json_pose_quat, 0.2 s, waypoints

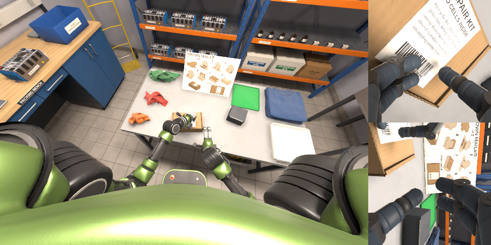R 392 -109 179, 95 3 -31, 31 1 95, 14, tips 0 -16 146, 12 15 147, -12 15 146. L 487 -25 92, 34 -33 -88, 64 -61 47, 20, tips 0 19 145, 12 -18 147, -12 -19 147. Base. Camera 93 3 868, 45 3 -89, 6 -100 0
{"right": {"position": [0.392, -0.109, 0.179], "rotation": [0.411, 0.562, 0.581, 0.420], "gripper": 0.014, "thumb": [0.000, -0.016, 0.146], "index": [0.012, 0.015, 0.147], "middle": [-0.012, 0.015, 0.146]}, "left": {"position": [0.487, -0.025, 0.092], "rotation": [0.223, 0.893, 0.380, 0.096], "gripper": 0.020, "thumb": [0.000, 0.019, 0.145], "index": [0.012, -0.018, 0.147], "middle": [-0.012, -0.019, 0.147]}, "base": [0.000, 0.000, 0.000]}

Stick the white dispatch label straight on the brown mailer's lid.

{"right": {"position": [0.393, -0.109, 0.178]}, "left": {"position": [0.492, -0.025, 0.102], "rotation": [0.225, 0.895, 0.375, 0.095], "gripper": 0.024, "thumb": [0.000, 0.018, 0.145], "index": [0.012, -0.023, 0.148], "middle": [-0.012, -0.021, 0.147]}, "base": [0.000, 0.000, -0.001]}
